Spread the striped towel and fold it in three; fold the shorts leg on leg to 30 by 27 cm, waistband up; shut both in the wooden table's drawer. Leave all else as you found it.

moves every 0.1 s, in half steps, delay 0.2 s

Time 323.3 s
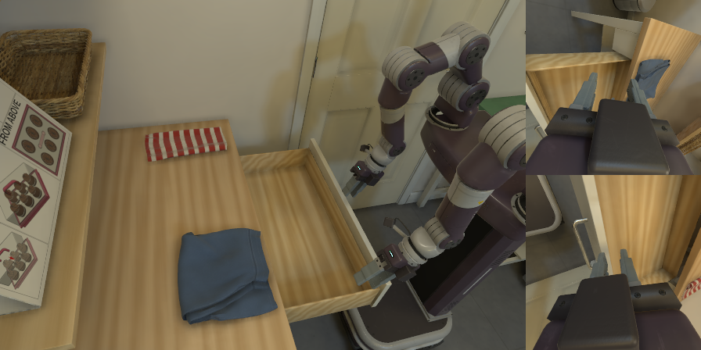C546 R591727450461591488413459472026e599606452 L579704356441579486423439483056e616589365

R444470454492494514500 L464500496498502506500
R446472452494494514504 L464500498498502506500
R444472448494494514500 L462500498500502506500
R446474448494494514500 L462502496500502506500
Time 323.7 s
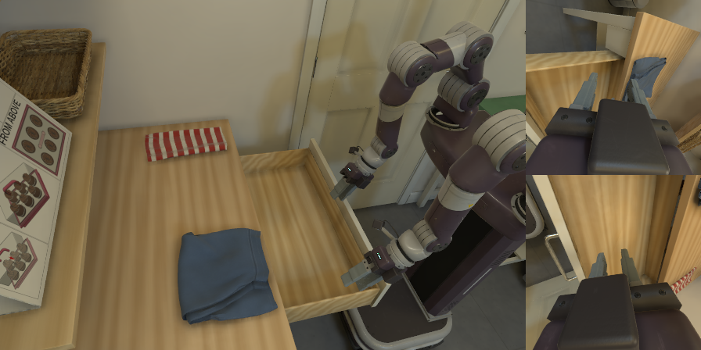C546 R578721440454587482419451469029e600601448 L571705355438577486425436484056e614591365

R446474448494494514500 L460502494
R448476448494494514505 L460502496498502504500
R446478448492494514500 L460500496498502506500
R446480448492494514500 L458500496498502506497
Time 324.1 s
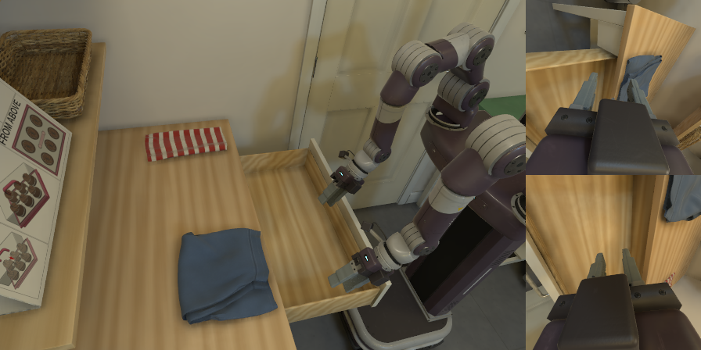C546 R566716429446581477425442468033e601599445 L562706355435575487427434485056e612594365

R446482450494494512500 L458500496500502506500
R444484452494494512504 L458502496500502506500
R442488454496496510500 L458502496500502506500
R442490456496498508500 L456502496498502506500
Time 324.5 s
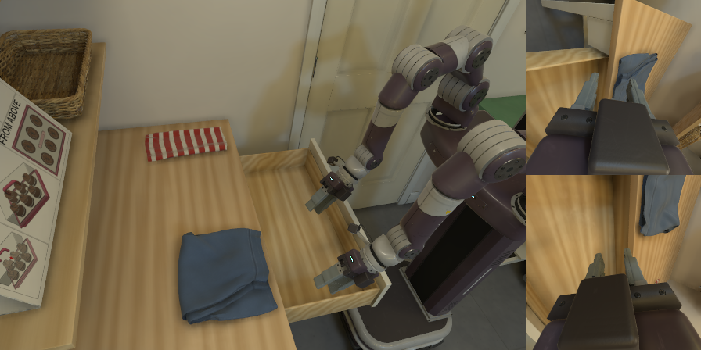C546 R554712418440575471433433468038e601601441 L553706354432572487429431487053e610597365

R442490456496498506500 L454500496498502506500
R442490458496498506503 L454500496498502506500
R440492458496498506500 L454502496498504506500
R440494460496500506500 L454502496500504506500
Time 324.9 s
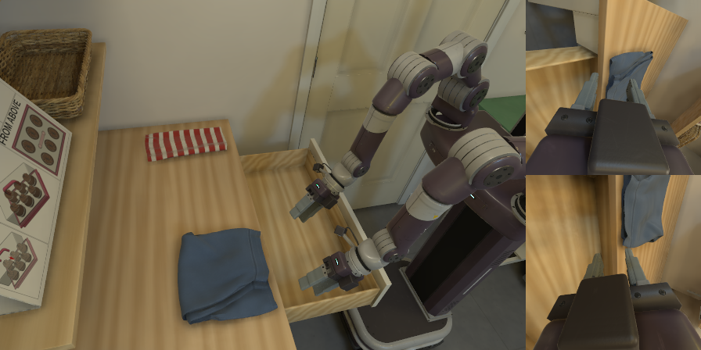C546 R541710408437570468437429468042e598604439 L543707353429570488431428488053e608602365

R440494460498500506500 L452500494500502508500
R440492460498498506503 L452500494498502508497
R440492460496498506500 L450500496498502506500
R440494462496498506500 L450502496498502506500
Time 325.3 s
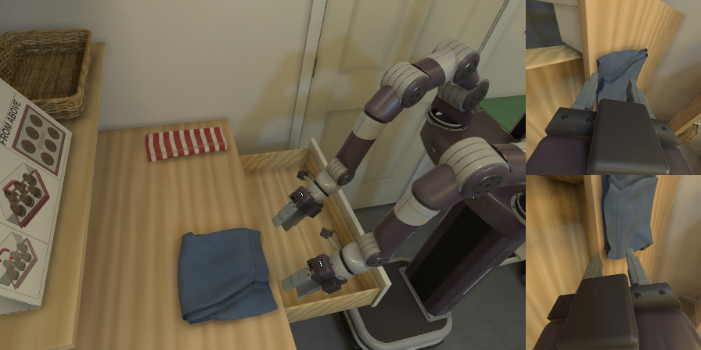C546 R527709399434567466441426469045e595610436 L532708352426566489434425490053e606607364

R444496466496498506500 L454502496500502506500
R452496472 L462500498500502506500
R464496480498500504500 L472498498
R476496486498500504503 L480500500
